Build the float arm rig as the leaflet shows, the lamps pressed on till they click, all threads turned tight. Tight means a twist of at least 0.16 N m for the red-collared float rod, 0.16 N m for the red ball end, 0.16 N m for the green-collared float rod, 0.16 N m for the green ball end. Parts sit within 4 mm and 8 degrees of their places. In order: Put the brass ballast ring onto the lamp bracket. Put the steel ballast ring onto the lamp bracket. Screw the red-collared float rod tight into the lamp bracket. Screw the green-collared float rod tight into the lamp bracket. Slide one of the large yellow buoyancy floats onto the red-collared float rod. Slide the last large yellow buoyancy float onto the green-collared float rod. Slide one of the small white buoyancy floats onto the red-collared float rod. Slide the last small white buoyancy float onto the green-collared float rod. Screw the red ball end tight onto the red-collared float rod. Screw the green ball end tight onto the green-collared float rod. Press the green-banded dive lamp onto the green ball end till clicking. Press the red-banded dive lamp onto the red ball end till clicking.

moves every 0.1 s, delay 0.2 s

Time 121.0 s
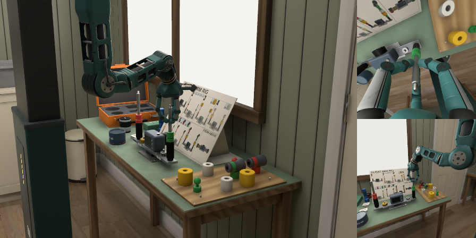C515 R494611648500600499478499402012t500484652i511506651m489507652e442563589

R500500500500442501500t500501499
R500500500500445501500t500497502i501500502m498501502
R499500500500459501500i499500502m497502502
R499499500500475501500
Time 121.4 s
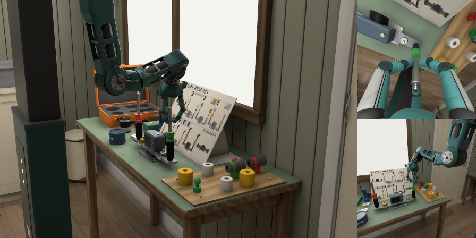C515 R494611649501600500558499419013t500484651i512507650m488507651e452562596

R499499500500495501500t500504499i497498498m505497498
R500500500500513501500t500511495i489493493m514492493
R500500499499533500500t500516492i482489488m520488488
R500500499499549500500t500514492i481489487m519489487
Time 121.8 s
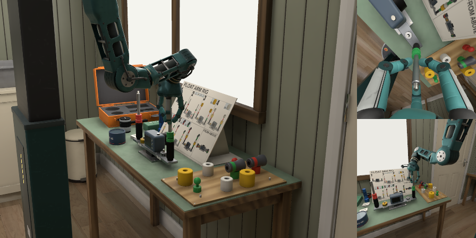C515 R494611649500600500577500437013t500483652i512507652m488507652e454561598

R499499500500556500500t500512494i484491489m516491489
R499499500501557499500t500513493i482490488m518490488
R500499500500557499500
R500499500500554499500
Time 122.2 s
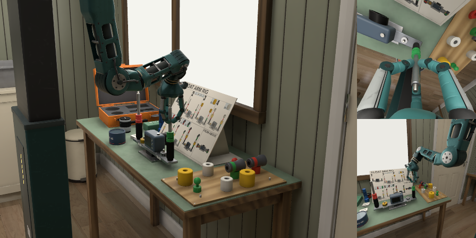C515 R494611649499600499519499402008t500486651i510506651m490506651e445563591

R500499500501541499500
R501499500501525499500t500510495i487492492m513492492
R501499500500505499500t500503499i495497498m505497498
R501499500500487500500t500499500i501500500m499500500
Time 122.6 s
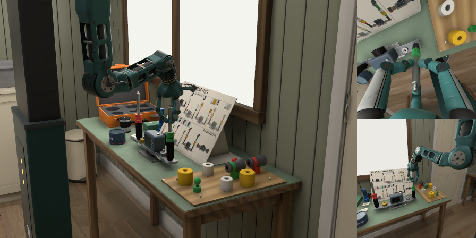C515 R493611649499600500453500412008t500486651i510506651m490506651e439563586

R501499500500467500500t500499500
R500500500500452500500t500499499i501500499m499500499
R500500500500444500500
R501500500500443500500
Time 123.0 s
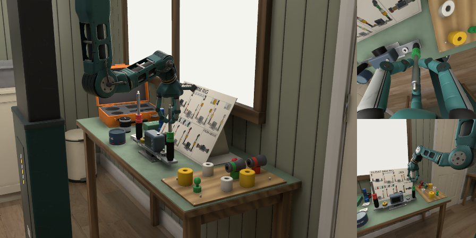C515 R493611649500600500480500402012t500484651i512507651m488507652e442563589

R501500501500443500500
R500500501500446501500t500496502i500500502m499500502
R500499500500459501500t500499501i499500500m501500500
R500499500500475501500t500506498i491495495m509495495
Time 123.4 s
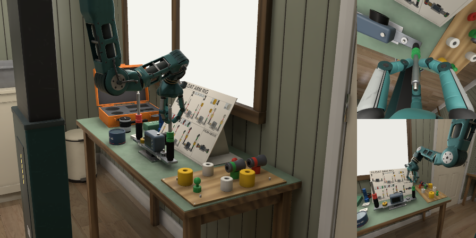C515 R494611649500600500558500419013t500483651i512507651m488507651e453562596

R500500500500495500500t500515493i482490488m518490488
R499500500500513500500t500515493i481489488m519489488
R499499500500533500500t500512494
R500499500499549500500m517490489
